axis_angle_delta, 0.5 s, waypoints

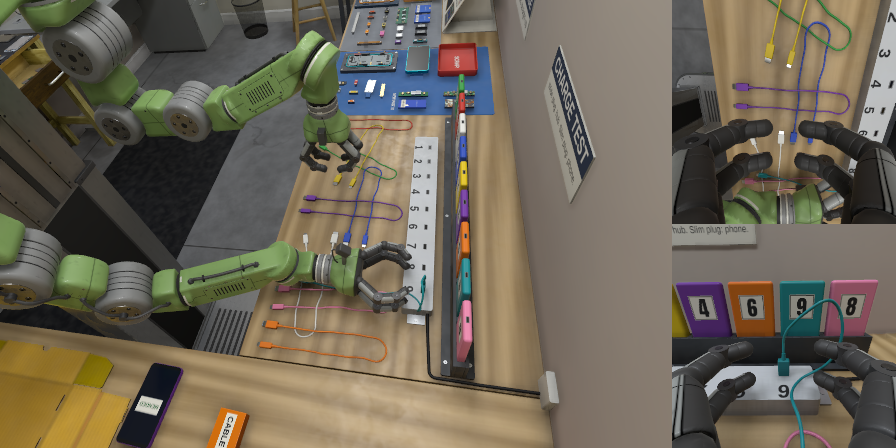R 689 -37 73, 100 0 -8, 0 -100 1, 60, tips 18 -38 139, 18 38 139, -18 39 139, -18 -39 139. L 516 186 157, 0 0 -100, 100 0 0, 23, tips 18 21 130, 18 -18 131, -18 -19 130, -18 19 131. Base. Camera 711 -423 756, -21 58 -78, 98 17 -14

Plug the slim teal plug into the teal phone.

right position: -5.4 -0.4 5.4; rotation: 0.06 1.00 -0.06 19.1; gripper: 6.4; thumb: 0.0 -0.2 0.3; index: 0.0 0.1 0.2; middle: 0.0 0.1 0.2; ring: 0.0 -0.1 0.2
left position: 0.0 -0.1 0.0; gripper: 2.1; thumb: 0.0 -0.1 0.0; index: 0.0 0.0 0.0; middle: 0.0 0.0 0.1; ring: 0.0 0.0 0.1
base: 0.0 0.0 0.0
